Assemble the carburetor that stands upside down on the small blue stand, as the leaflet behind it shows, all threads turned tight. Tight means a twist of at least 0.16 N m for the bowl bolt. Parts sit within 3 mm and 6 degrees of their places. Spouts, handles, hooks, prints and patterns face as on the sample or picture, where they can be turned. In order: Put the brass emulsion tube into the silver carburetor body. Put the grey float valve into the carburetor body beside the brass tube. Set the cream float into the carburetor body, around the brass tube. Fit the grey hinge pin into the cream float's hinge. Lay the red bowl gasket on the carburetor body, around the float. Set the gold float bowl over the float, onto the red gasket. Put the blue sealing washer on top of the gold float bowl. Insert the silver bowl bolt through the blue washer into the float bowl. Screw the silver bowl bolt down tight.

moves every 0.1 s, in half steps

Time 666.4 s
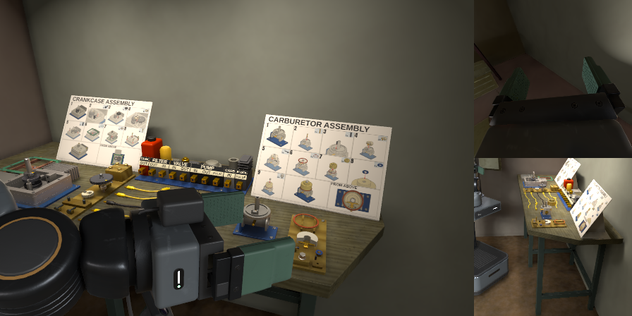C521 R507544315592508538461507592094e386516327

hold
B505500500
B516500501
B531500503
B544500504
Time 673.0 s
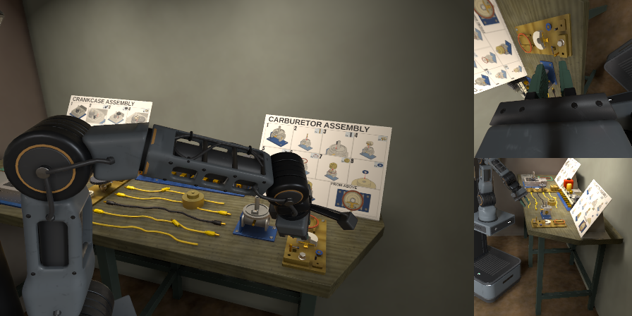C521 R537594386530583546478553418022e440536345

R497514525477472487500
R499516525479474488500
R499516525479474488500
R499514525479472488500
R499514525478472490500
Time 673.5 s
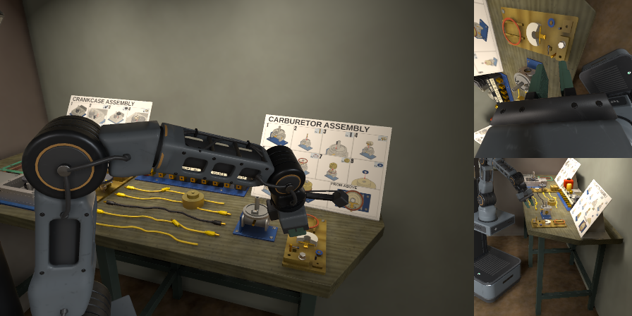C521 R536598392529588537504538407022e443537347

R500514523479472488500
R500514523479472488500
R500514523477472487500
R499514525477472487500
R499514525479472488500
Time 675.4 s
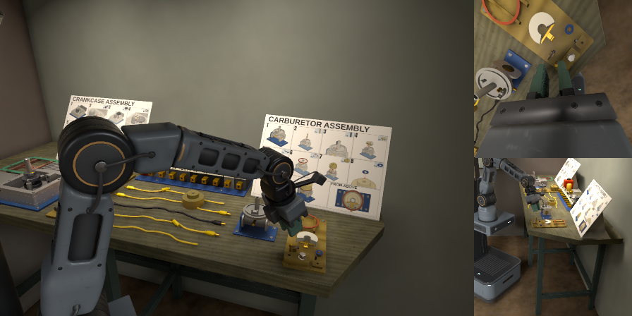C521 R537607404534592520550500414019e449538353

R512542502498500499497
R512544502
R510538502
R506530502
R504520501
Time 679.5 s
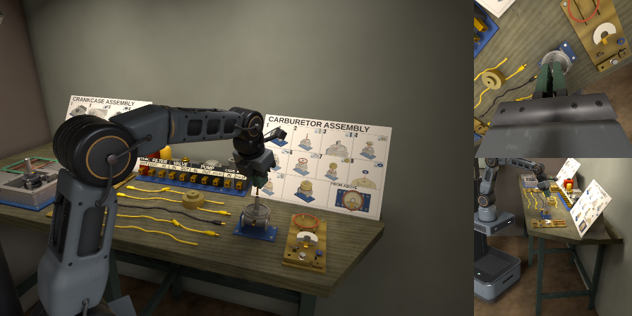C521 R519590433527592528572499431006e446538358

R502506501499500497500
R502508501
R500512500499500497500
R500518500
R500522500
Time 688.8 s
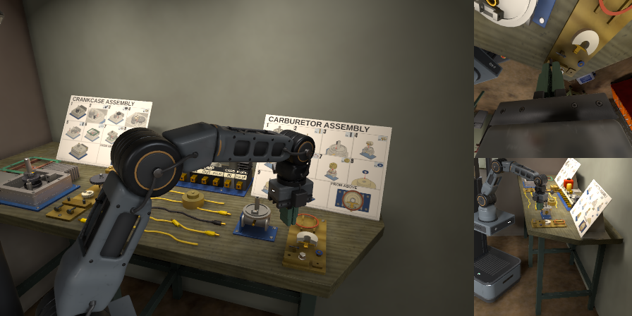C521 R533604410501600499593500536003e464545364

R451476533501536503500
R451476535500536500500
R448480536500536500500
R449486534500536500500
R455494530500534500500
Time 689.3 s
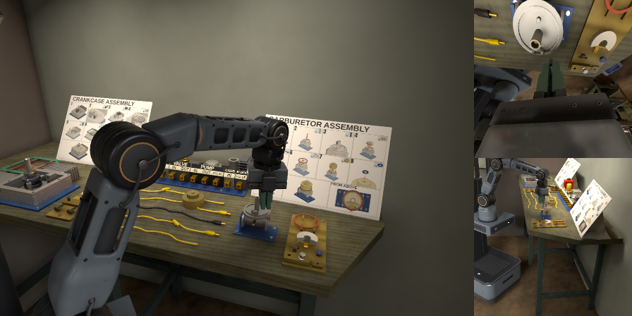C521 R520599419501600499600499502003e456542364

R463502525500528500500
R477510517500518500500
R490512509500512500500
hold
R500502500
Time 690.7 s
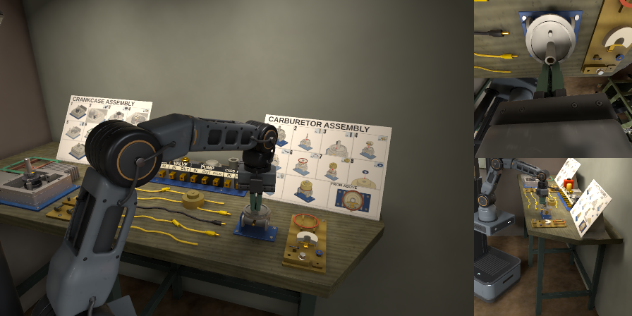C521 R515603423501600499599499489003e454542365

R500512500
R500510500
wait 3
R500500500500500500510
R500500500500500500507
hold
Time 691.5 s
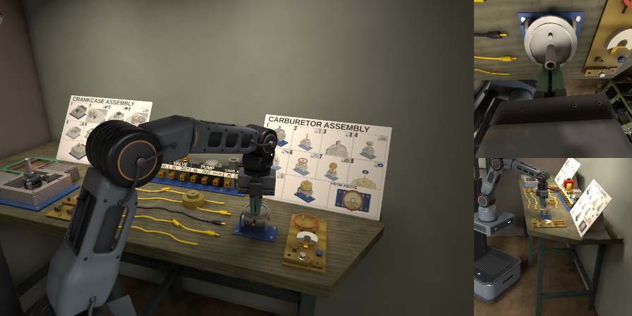C521 R515605423501600499599499489003e455542365

hold
hold
hold
hold
hold
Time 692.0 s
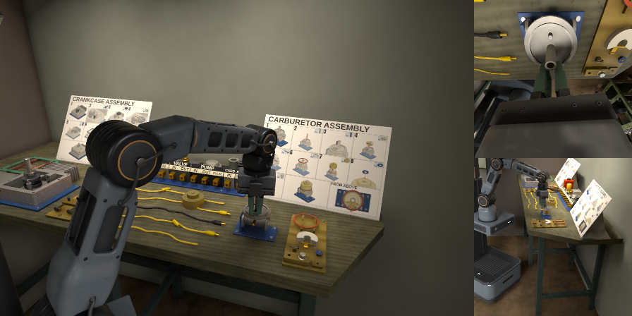C521 R515605423501600499599499489010e455542365

hold
hold
hold
hold
hold
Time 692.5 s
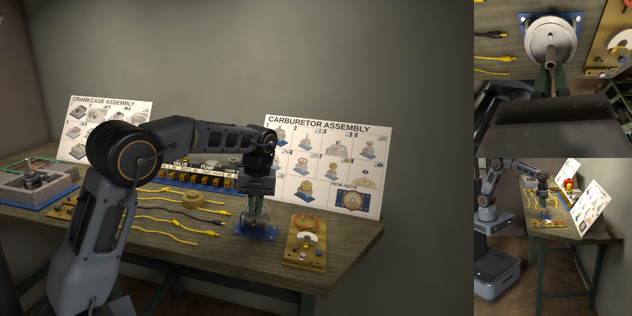C521 R515605423501600499599499489010e455542365

hold
hold
hold
hold
hold
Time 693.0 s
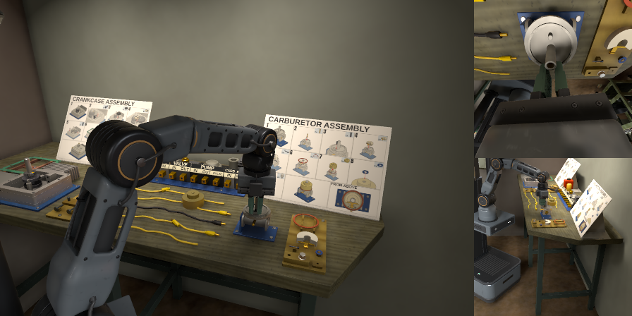C521 R515605423501600499599499489010e455542365

hold
R500490494
R500480487502500501500
R520476482504504500500
R544480480509508499540
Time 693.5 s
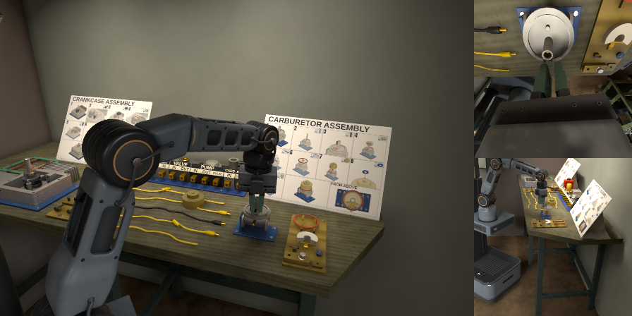C521 R517602420501600500599499488010e454542363

R573498482514512497540
R594514488517514496540
R603530494518516496540
R601540497519516494540
R588548499519516494538
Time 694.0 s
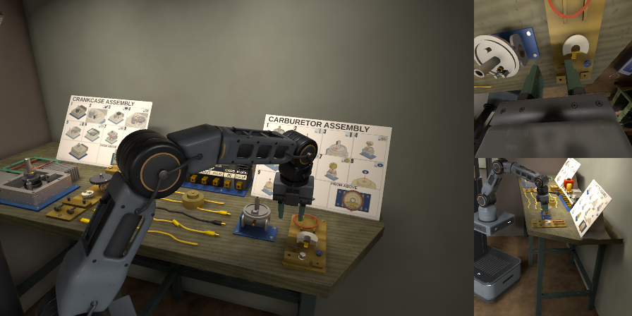C521 R541607417505599515597499475043e467547365

R570550501517514496500
R542542501512510496500
R519530501507506498500
R504516500
hold
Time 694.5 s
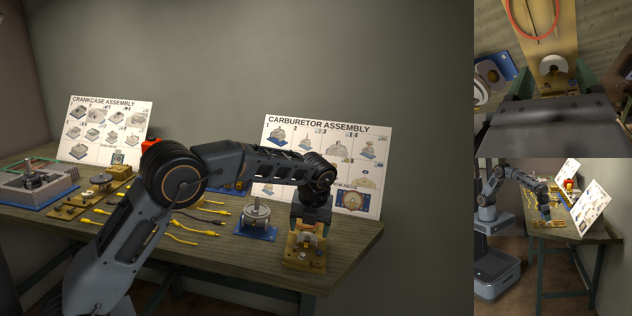C521 R551616417508597524594500467072e474551366

hold
hold
hold
R499508502501500498497
R499516504
R500524504
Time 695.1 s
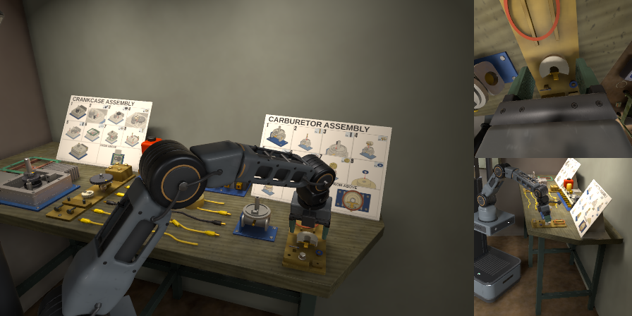C521 R551618418509597524594499467072e474551366

R501530503
R501528503500500500497
R499520502
R500510500500500500497
hold
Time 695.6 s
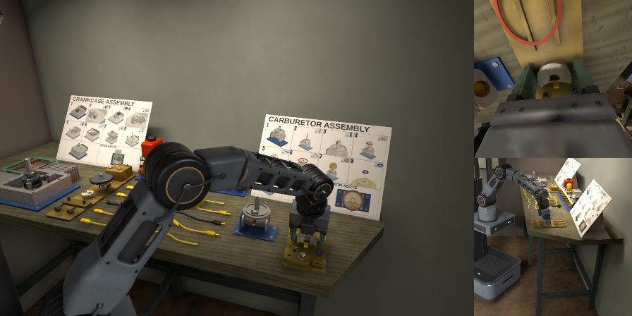C521 R551624418509597524594499467063e475553367

hold
R500500500500500500497
hold
R500500500500500500497
hold
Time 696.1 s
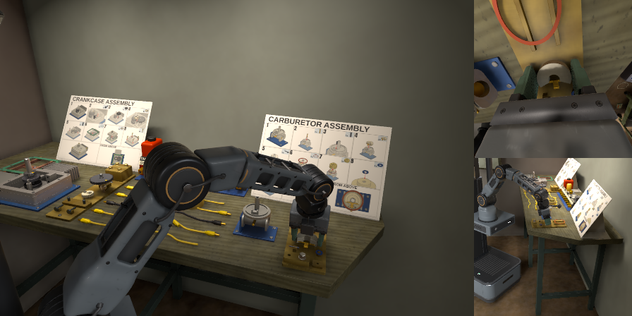C521 R551624418509597524594499467057e475553367

R500500500500500500497
hold
hold
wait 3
R500488500
R497476501
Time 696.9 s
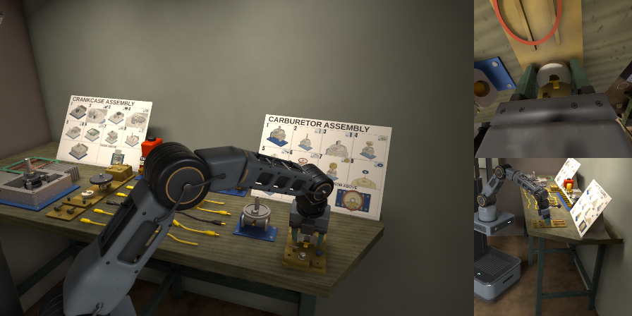C521 R551624418509597524594499467055e475553367

R487458506
R472442511500498500500
R454428519
R441426525502496501500
R432428528
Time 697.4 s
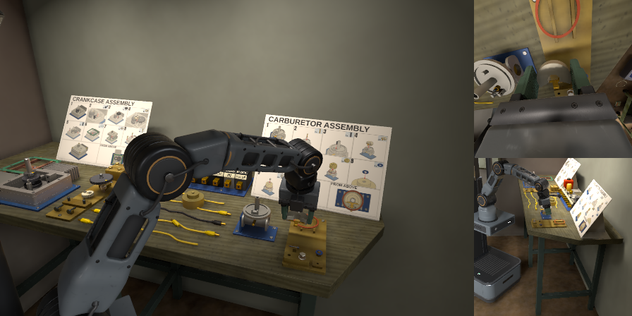C521 R542607422509596525595499469055e466547365

R427432530503496499500
R423440533
R423450533502498501500
R431474530
R447496523502498501500
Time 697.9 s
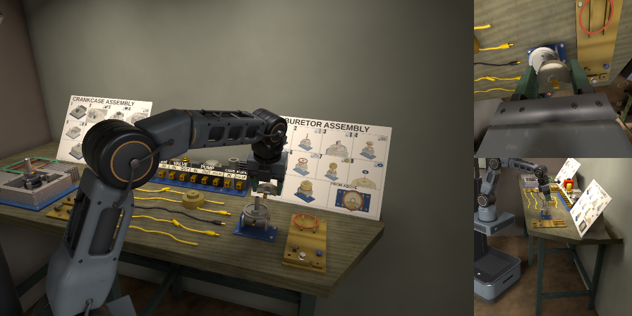C521 R524593430509596527596499471055e453541362

R469514514
R487520506500498500500
R497514503
hold
hold
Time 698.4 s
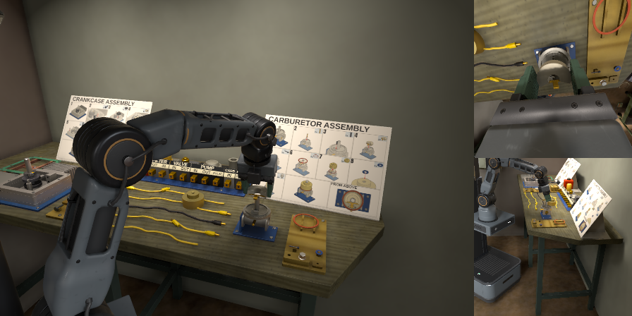C521 R518596433509596527596499472055e451540361

R501500498
hold
hold
R500500500
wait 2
R500506500502500501500
R500514500
R500524500
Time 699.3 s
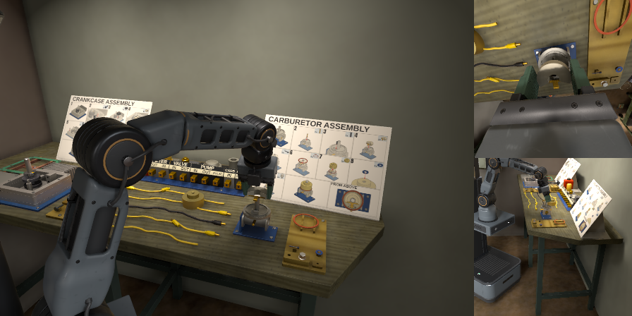C521 R517597433509596528596500472055e451540361

R500530500
R500526500
R500520500
R500514500
R500510500
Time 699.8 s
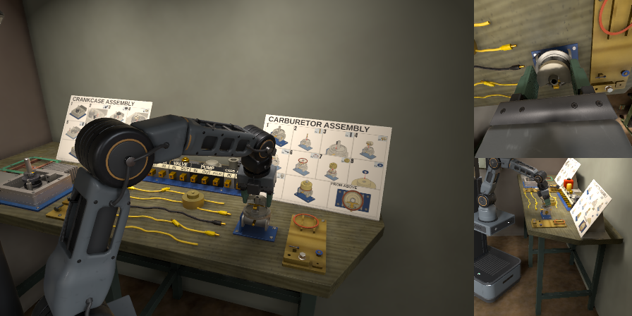C521 R517604433509596528596500472055e452541362

R500506500
hold
hold
hold
R500504500
R500508500
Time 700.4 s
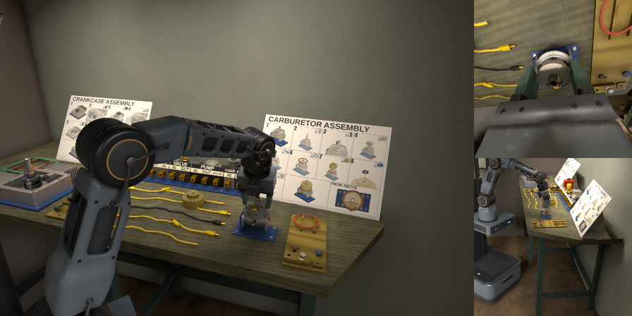C521 R517604433509596528596500472055e452541362

hold
hold
R500500500
hold
hold
R500500500500500500511
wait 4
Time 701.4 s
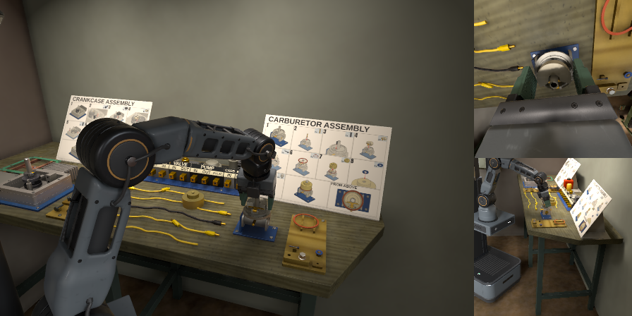C521 R517606433509596528596499472065e452541362

hold
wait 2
R500488500
R500476500
R503466499504508500500
R504462495506518502500
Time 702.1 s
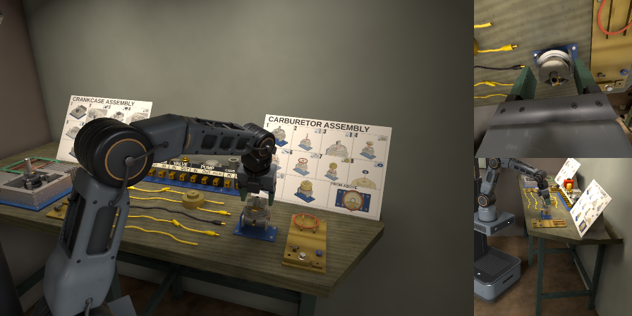C521 R518601433509595529595500470066e452540361

R510460491507526503500
R516466487509532504500
R521478478509534504500
R525490473510534502460
R528498470512536502460
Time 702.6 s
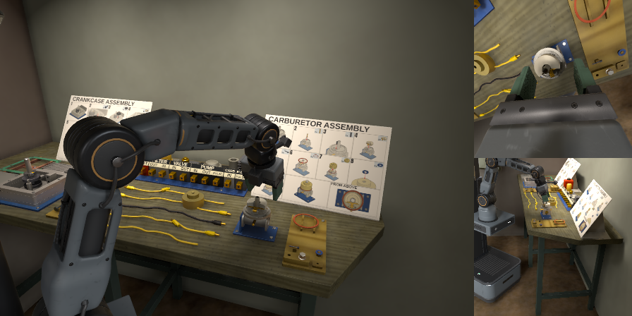C521 R522594428516593533582506444066e449539357

R526506469511536504460
R526512469511536504500
R528514472510536502460
R526516471510534502460
R526520471509534504500
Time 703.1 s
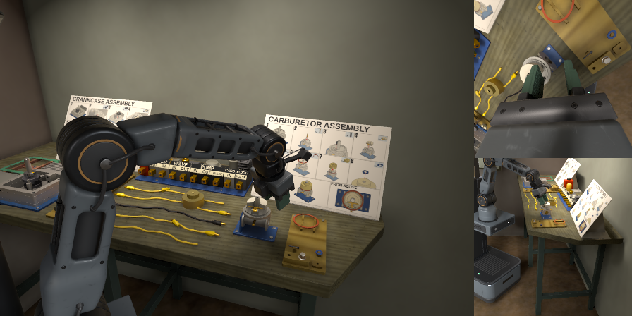C521 R530597420525590536559515420033e448538354

R525520473509536504500
R524522475512536502500
R522524474512536502500
R522524474510536502500
R522526474509536504500
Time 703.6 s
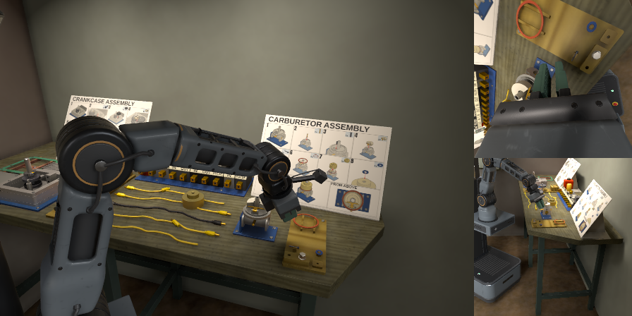C521 R536603413535587535528525407012e448538353

R520526475509534504500
R522528476510534502500
R519530477512536502500
R518532479511536504500
R518532481509534504500
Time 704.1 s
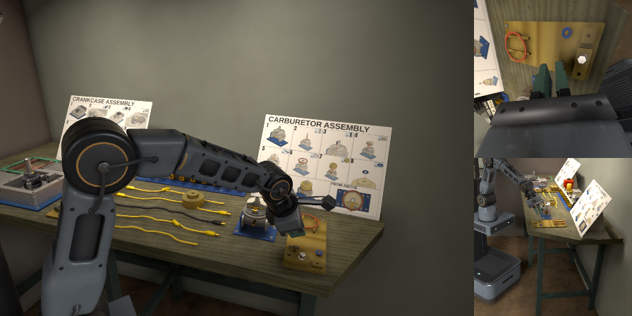C521 R542611406544585530495536407012e450538353

R515530484509532504500
R509526488508528501500
R505520493506518500500
R501514496504510501500
R501506498502506501500
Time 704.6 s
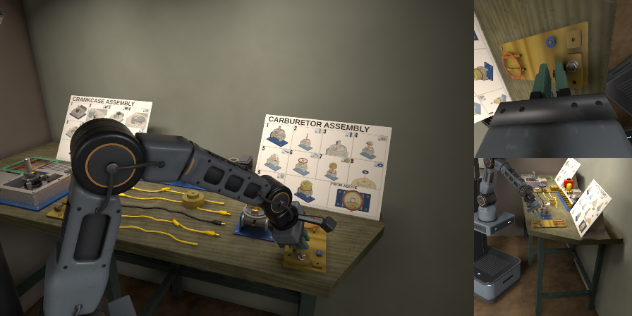C521 R544617403548584526475541412012e452539354

hold
hold
hold
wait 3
R505508504
R511516506
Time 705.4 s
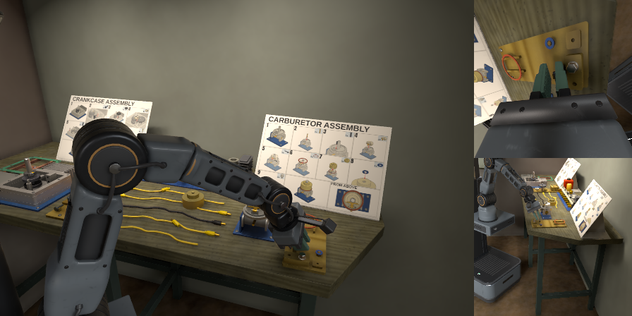C521 R545619404548584526474542413012e453539354

R512520507
R511518506
hold
hold
R500500500
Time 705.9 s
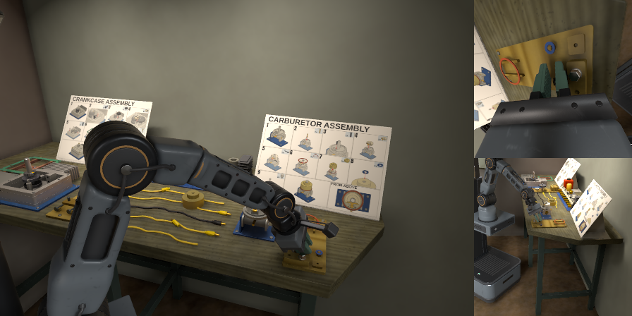C521 R546622405549584526474542413012e456540356

R500502500499500502497
hold
hold
hold
R500500500500500500497
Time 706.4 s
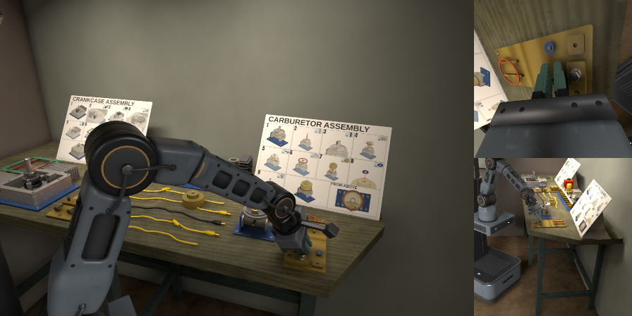C521 R546622405548584526474541413006e456541356

hold
hold
hold
hold
R500500500500500500506
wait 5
R500490500
R497478501
R487464512505500498500
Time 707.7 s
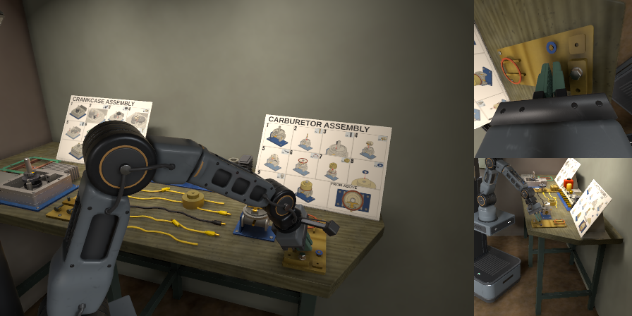C521 R546620405548584525474541413005e455540356

R474456522510500497500
R457450535512498496500
R445450545514498497500
R444460547516500497500
R450472541514500497500
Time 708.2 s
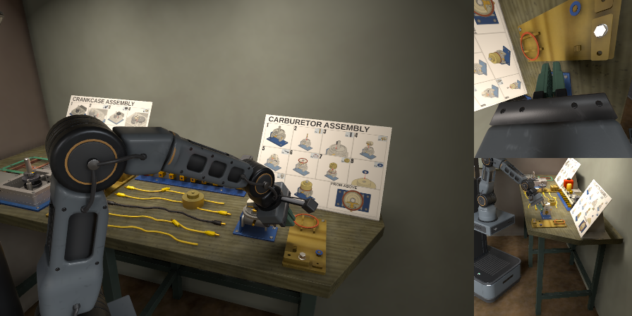C521 R535607415551579535476552418005e445537352

R463488529510500497500
R477496517
R491502507503500499500
hold
R500500500
